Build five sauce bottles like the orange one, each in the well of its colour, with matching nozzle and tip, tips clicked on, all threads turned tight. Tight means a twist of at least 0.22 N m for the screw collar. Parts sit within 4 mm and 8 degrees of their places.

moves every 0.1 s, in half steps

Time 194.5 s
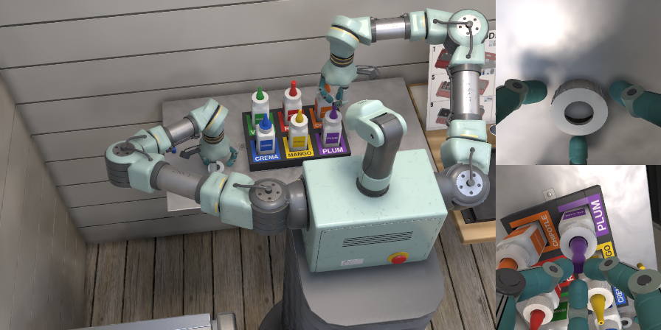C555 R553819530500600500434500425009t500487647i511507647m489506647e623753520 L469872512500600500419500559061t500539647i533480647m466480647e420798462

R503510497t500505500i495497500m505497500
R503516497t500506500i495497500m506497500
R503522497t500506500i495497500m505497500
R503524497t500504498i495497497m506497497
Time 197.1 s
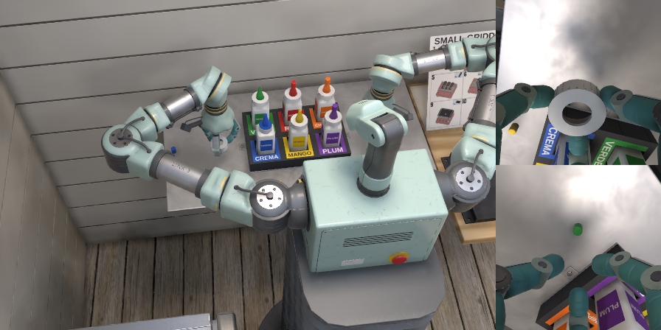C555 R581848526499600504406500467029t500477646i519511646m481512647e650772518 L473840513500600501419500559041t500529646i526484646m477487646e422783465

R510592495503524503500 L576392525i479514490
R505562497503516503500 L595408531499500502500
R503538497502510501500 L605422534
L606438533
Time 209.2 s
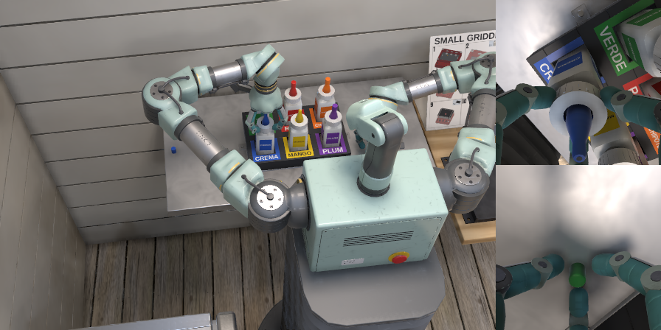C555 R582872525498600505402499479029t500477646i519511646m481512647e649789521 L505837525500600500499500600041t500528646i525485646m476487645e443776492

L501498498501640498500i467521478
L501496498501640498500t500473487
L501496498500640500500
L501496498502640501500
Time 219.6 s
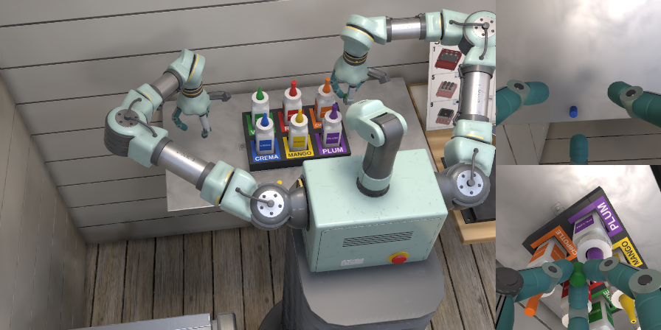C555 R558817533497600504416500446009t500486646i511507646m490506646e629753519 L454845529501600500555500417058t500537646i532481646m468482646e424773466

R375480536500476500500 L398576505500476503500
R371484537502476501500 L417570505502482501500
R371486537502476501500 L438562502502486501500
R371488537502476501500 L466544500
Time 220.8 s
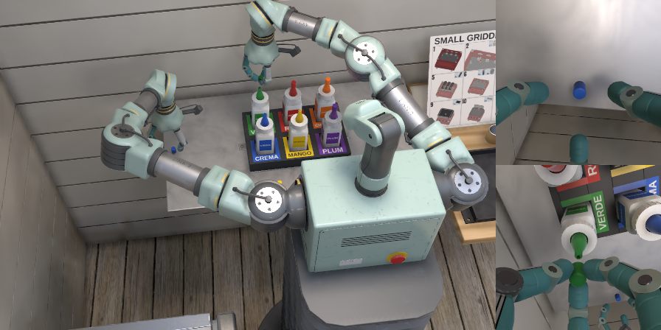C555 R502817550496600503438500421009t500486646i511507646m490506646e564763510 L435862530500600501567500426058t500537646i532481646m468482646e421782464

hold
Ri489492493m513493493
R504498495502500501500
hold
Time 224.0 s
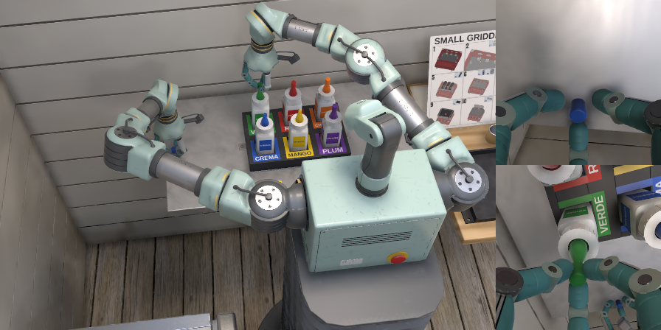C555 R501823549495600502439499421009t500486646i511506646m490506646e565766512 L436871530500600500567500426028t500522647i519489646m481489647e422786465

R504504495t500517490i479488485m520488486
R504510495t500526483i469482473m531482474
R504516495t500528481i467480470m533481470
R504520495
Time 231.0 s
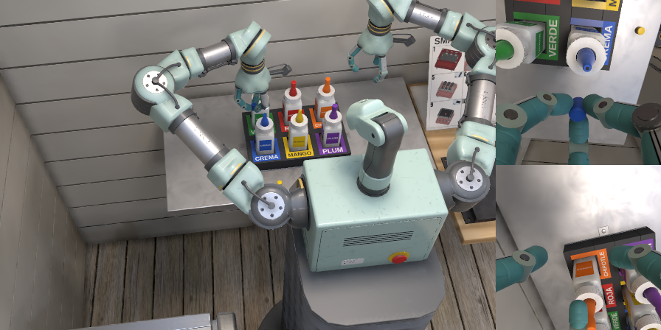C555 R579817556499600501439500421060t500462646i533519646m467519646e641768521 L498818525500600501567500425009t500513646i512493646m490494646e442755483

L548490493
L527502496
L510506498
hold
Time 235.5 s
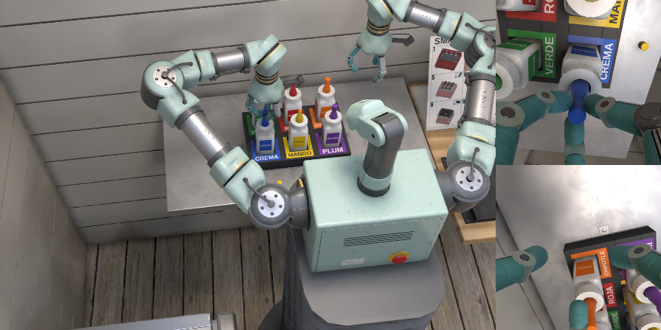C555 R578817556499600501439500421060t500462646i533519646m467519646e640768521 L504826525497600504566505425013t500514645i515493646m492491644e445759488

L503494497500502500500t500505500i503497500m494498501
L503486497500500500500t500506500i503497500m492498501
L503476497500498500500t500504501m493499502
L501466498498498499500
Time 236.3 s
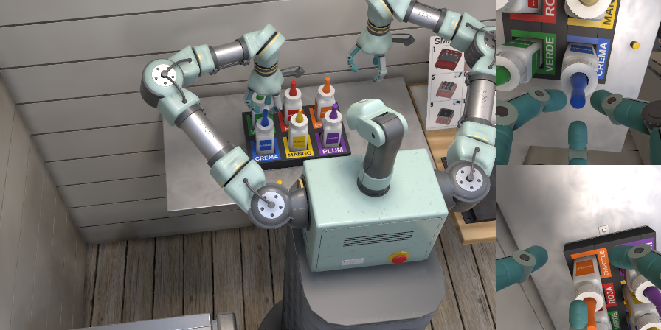C555 R579817556499600501439500421060t500462646i533519646m467519646e640768521 L504819525499600501566501425025t500521647i518490646m482489647e445756487

hold
L501496498
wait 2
Lt500495500i496501500m504502500
hold
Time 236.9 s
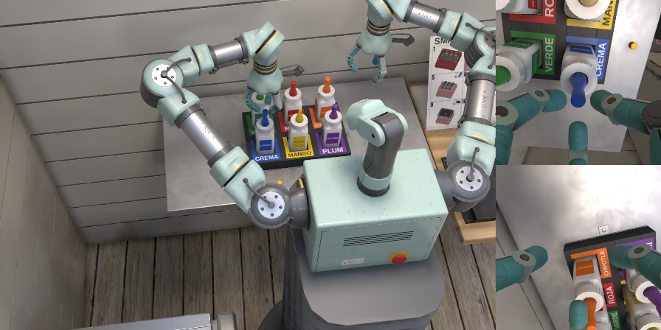C555 R579817556499600501439500421060t500462646i533519646m467519646e640768521 L504819525500600500566500425024t500520647i518490646m483490646e445755487

L500498497500502500500t500495500i496502500m504502500
Lt500495500i497502500m504503500
Lt500495500i497502500m504503500
Lt500495500i497502500m504503500
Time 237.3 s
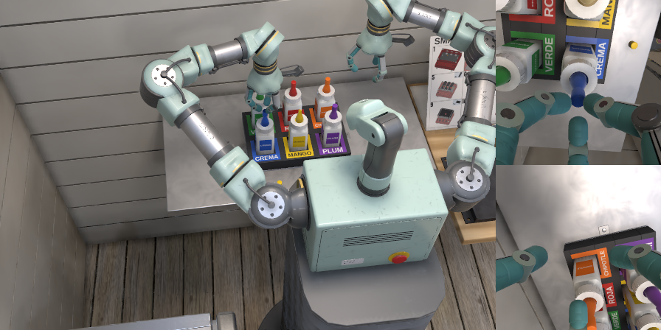C555 R578817556499600501439500421060t500462646i533519646m467519646e640768521 L504819525500600500566500425012t500513647i513492646m487493647e445756487

L503502497t500495500i496502500m504503500
L503508497500498500500t500495500i496502500m504502500
L501516498t500495500i496502500m505502500
L501522498t500496500i496502500m505502500
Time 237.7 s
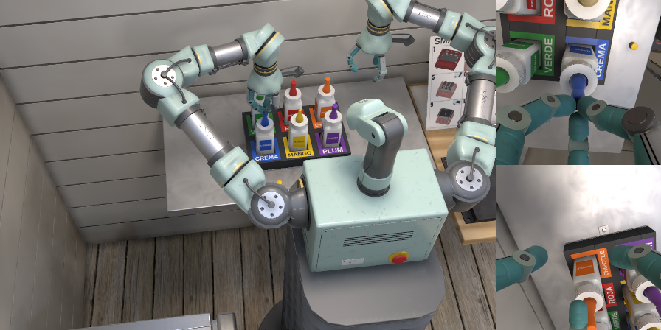C555 R579817556499600501439500421060t500462646i533519646m467519646e640768521 L504820525500600500566500425002t500507647i509494646m492495647e445756487

L500524497i496503500m505503500
L500526497i496503500
L500526497t500494497i494504496m507505495
L498524499t500483490i480512485m521513484
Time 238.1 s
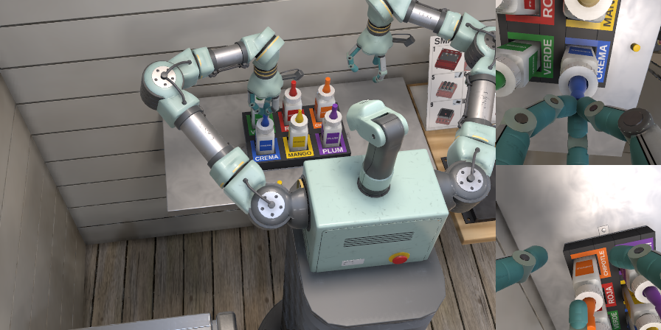C555 R579816555499600501439500421060t500462646i533519646m467519646e640768521 L505823525500600500566500425000t500506647i508495648m493495648e445758488

Lt500473481i469518472m532519470
L498518499t500471478i466521467m535522465
hold
hold
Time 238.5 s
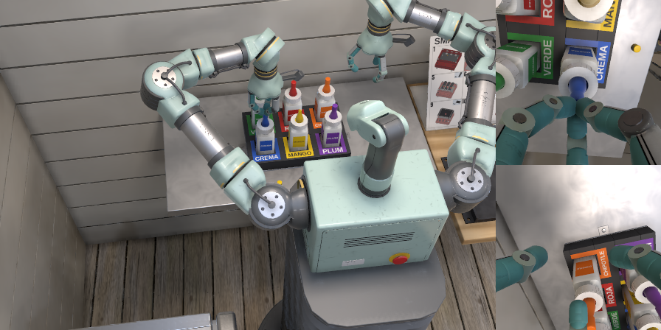C555 R579817556499600501439500421060t500462646i533519646m467519646e640768521 L505823525500600501566500425000t500505647i507494647m493495647e445758488

L498500499t500475482i469519471m532520470
L500484497t500491491i484510486m516511485
L500464494499502502500t500510499i504499497m495499497
R500496497 L503450487500506500500t500517501i512494500m487494500
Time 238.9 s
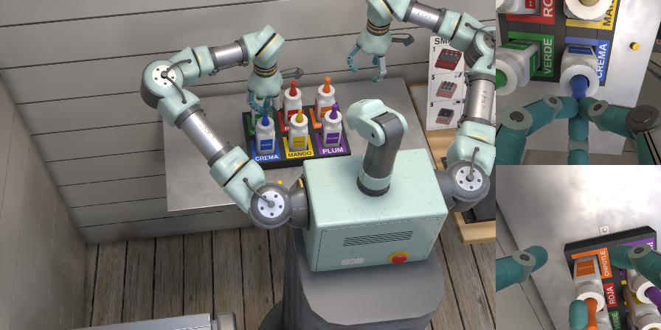C555 R578817556499600501439500421060t500462646i533519646m467519646e640768521 L504821525500600500566500425002t500510645i508496644m492496644e445757487

L510460469500510500500t500517501i514492501m485491501e505472488
L519486450500514500500t500510501i511494502m489493502
L527520428500522500500i504498501m496497501
L531548414500530500500t500499500
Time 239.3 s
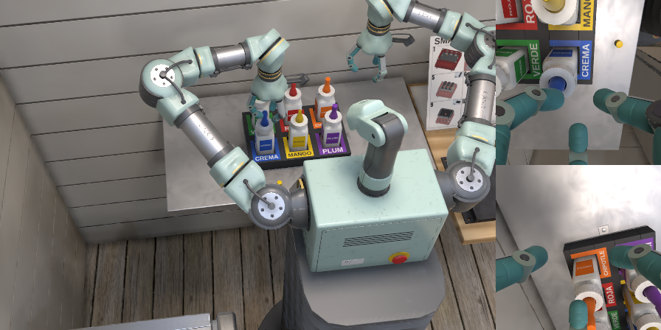C555 R579816556499600501439500421060t500462646i533519646m467519646e640768521 L508819516500600500558500419030t500523646i520489646m480488647e445754485

L532572407500538500500
L532586409500542500500
L526602423500544500500
L522614437500542500500
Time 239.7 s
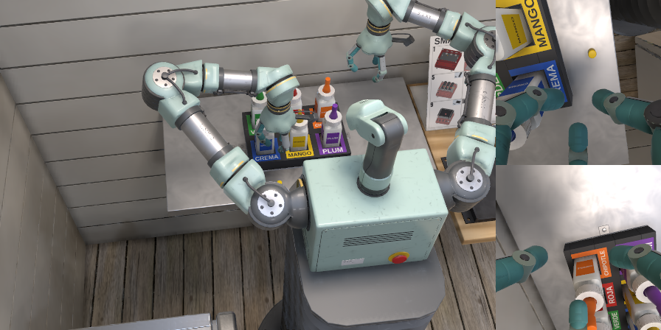C555 R578817556499600501439500421060t500462646i533519646m467519646e640768521 L512835502499600500537501407029t500522646i520489647m480488647e445760489

L516622456498540499500
L512620471498538499500
L507606482498532499500
L503586490501524498500
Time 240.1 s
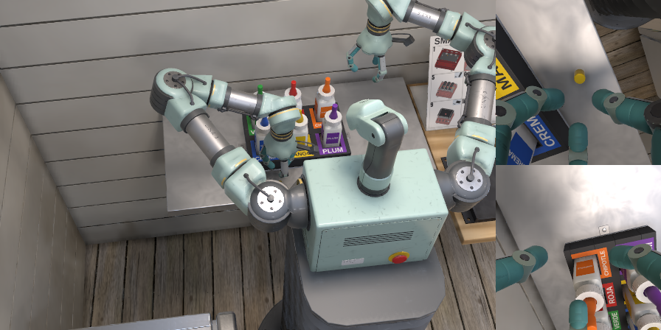C555 R578817556499600501439500421060t500462646i533519646m467519646e640768521 L514855498500600499516500401029t500522646i520489647m480488647e448773496

L501558493501516498500
L500534494
L501516496
L501506498502502501500
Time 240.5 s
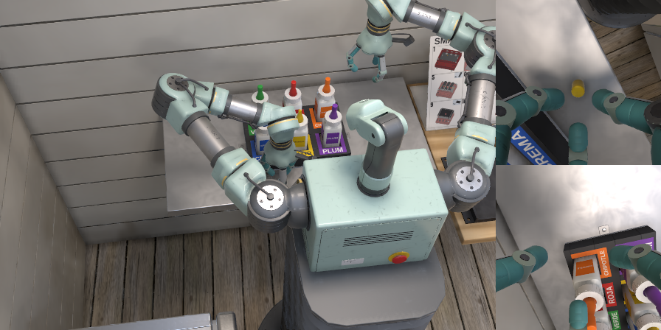C555 R578816556499600501439500421060t500462646i533519646m467519646e640768521 L514861497500600500511500401029t500522646i520489647m480488647e448778498

L501500498
hold
L500498497500500500500
hold
L500502497
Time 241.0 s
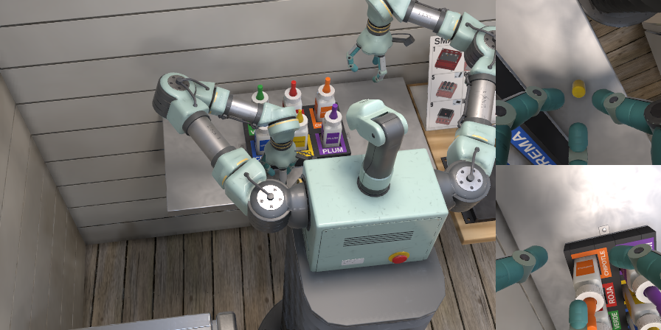C555 R579817556499600501439500421060t500462646i533519646m467519646e640768521 L514862497500600500511500401029t500522646i520489647m480488647e449779498

L501510498
L501524498
L501536498
L501540498
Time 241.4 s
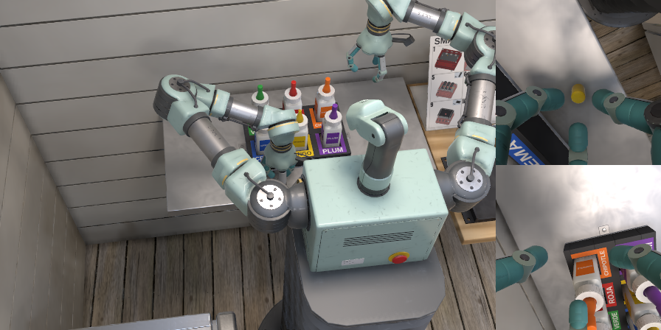C555 R578817556499600501439500421060t500462646i533519646m467519646e640768521 L514865497500600500511500401029t500522646i520489647m480488647e449781499

L501538498
L501530498
L501518498
L501508498
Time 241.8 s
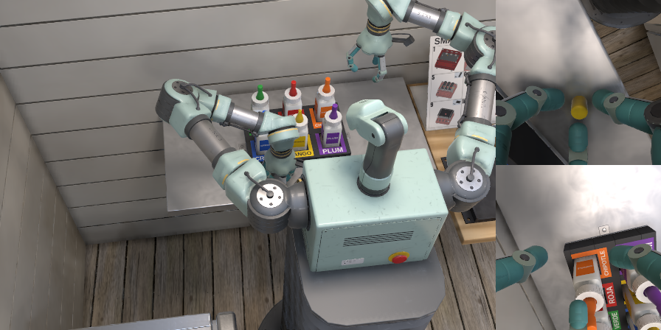C555 R578817556499600501439500421060t500462646i533519646m467519646e640768521 L514871498500600500511500401029t500522646i520489647m480488647e450786500

hold
hold
hold
Lt500496500i496502500m504503500
Li495502500m505503500
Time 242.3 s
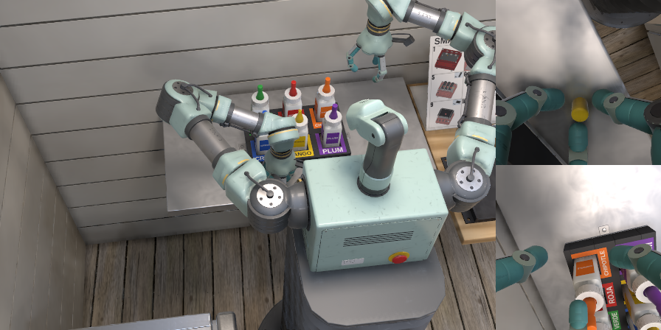C555 R578817556499600501439500421060t500462646i533519646m467519646e640768521 L514871498500600500511500401028t500522646i519489647m481489647e450786500

L500498497500502500500t500496500i495502500m505503499
Lt500496500i495503500m506503499
Lt500496500i495503500m505503500
L500494497500502500500t500496500i495503500
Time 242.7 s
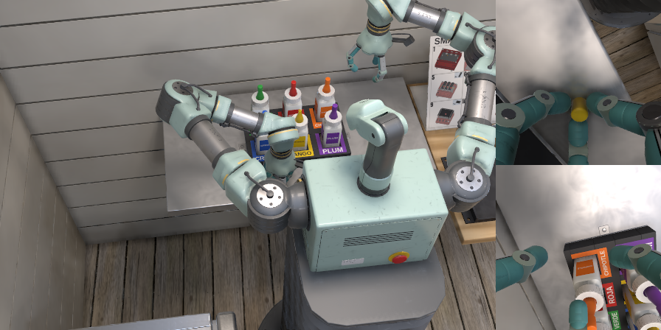C555 R578817556499600501439500421060t500462646i533519646m467519646e640768521 L514872498500600500510500400015t500516646i513492647m487492647e450786500

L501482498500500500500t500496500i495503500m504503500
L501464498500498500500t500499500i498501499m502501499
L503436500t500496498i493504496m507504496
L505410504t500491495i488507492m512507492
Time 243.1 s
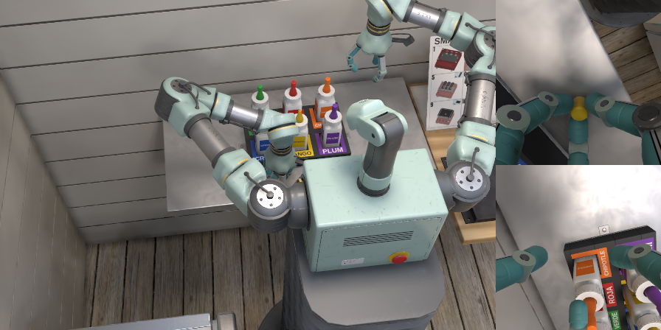C555 R578817556499600501439500421060t500462646i533519646m467519646e640768521 L514867498500600500510500401011t500515647i511493647m488493647e449782499

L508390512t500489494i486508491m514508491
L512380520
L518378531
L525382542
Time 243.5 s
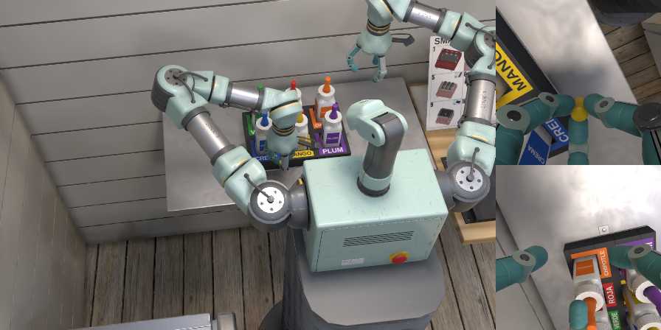C555 R578816556499600501439500421060t500462646i533519646m467519646e640768521 L516848501500600500511500401009t500514646i510494646m489494646e449769496

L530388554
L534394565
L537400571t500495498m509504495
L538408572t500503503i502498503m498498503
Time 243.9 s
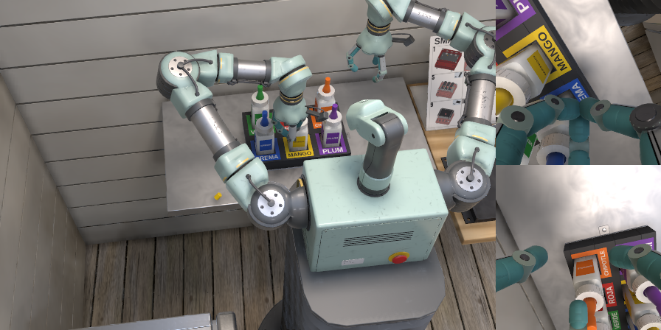C555 R578817556499600501439500421060t500462646i533519646m467519646e640768521 L521829512500600500511500401000t500509644i506497643m494497643e454757495

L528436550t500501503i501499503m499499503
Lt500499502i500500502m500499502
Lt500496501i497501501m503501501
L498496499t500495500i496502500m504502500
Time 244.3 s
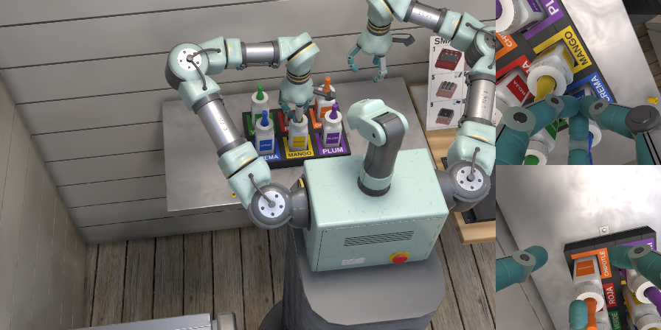C555 R579817556499600501439500421060t500462646i533519646m467519646e640768521 L525822518500600500511500401001t500509647i507496647m493496647e459753496

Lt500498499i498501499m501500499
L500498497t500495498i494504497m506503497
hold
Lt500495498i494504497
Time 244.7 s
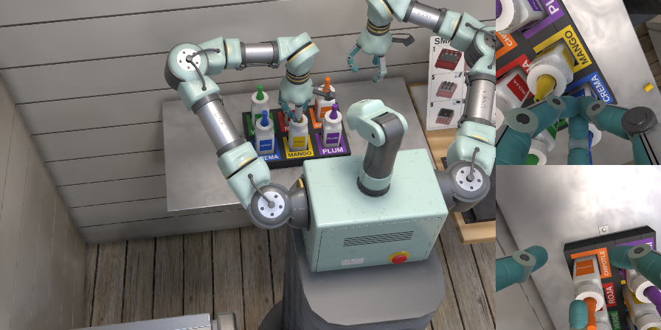C555 R578817556499600501439500421060t500462646i533519646m467519646e640768521 L525822518500600500511500401000t500508647i506496647m493496647e459752496

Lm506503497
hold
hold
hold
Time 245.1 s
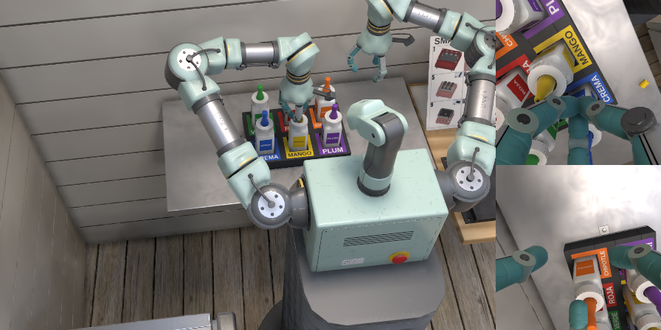C555 R579817556499600501439500421060t500462646i533519646m467519646e640768521 L525822518500600500511500401000t500508647i506496647m493496647e459753496

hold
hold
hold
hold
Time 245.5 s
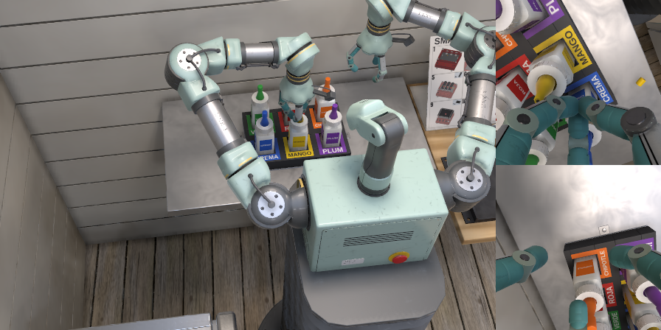C555 R579817556499600501439500421060t500462646i533519646m467519646e640768521 L525822518500600500511500401000t500508647i506496647m493496647e459753496

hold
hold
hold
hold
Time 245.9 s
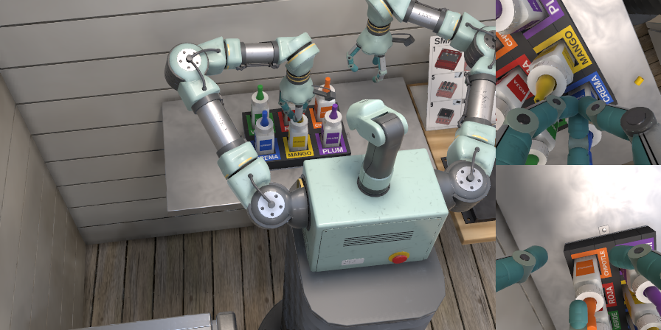C555 R579817556499600501439500421060t500462646i533519646m467519646e640768521 L525822518500600500511500401000t500508647i506496647m493496647e459753496

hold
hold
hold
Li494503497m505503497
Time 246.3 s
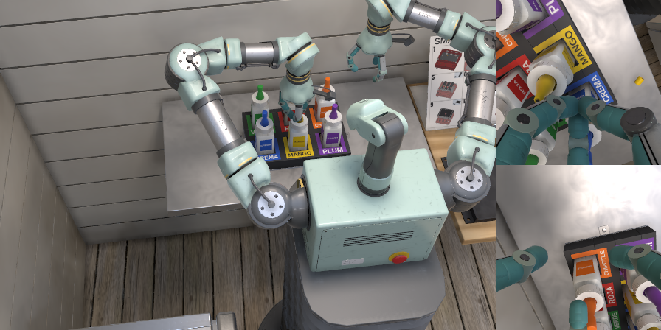C555 R579817556499600501439500421060t500462646i533519646m467519646e640768521 L525822518500600500511500401000t500508647i506496647m493496647e459753496

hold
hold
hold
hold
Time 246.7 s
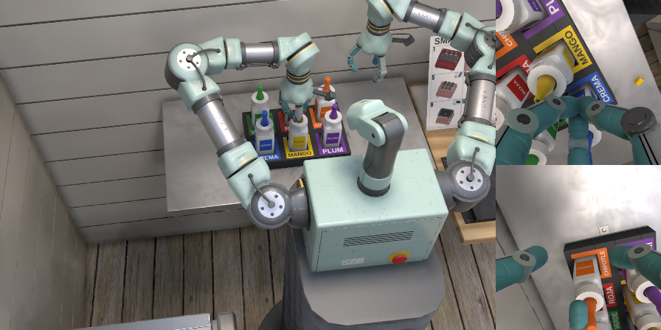C555 R579817556499600501439500421060t500462646i533519646m467519646e640768521 L525822518500600500511500401000t500508647i506496647m493496647e459753496

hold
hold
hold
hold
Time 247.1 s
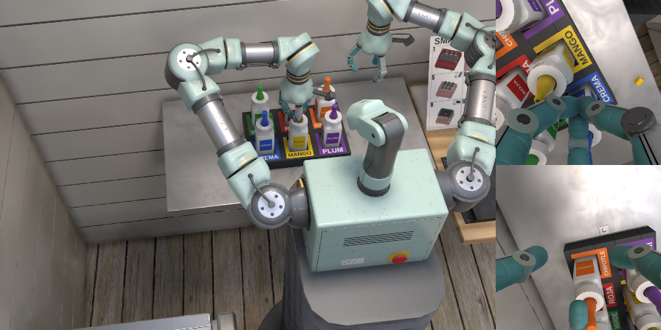C555 R579817556499600501439500421060t500462646i533519646m467519646e640768521 L525822518500600500511500401000t500508647i506496647m493496647e459753496

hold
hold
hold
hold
